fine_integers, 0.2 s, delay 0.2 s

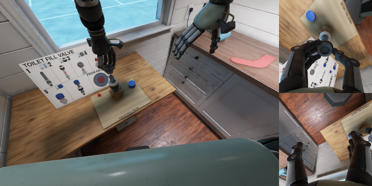R 462 -266 1210, 0 0 -100, 0 100 0, 126, tips 0 -75 145, 23 74 147, 0 74 147, -23 74 147. L 539 108 1104, 0 1 -100, -96 29 0, 37, tips 0 26 145, 23 -19 145, 0 -29 147, -23 -19 145. Camera 126 -8 1437, 57 -6 -82, -11 -99 0
46167,-26563,121013,-7,-31394,-7,12610,0,-7531,14509,2303,7363,14674,0,7363,14674,-2303,7363,14674,53863,10846,110423,-18716,25129,103,3742,0,2588,14460,2303,-1947,14493,0,-2924,14705,-2303,-1933,14534

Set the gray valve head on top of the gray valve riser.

46160,-26588,121012,-8,-31395,-19,12610,0,-7528,14510,2303,7360,14675,0,7360,14675,-2303,7360,14675,54037,10950,110384,-18766,24995,52,2241,0,1785,14260,2303,-1974,14504,0,-1536,14404,-2303,-1831,14435
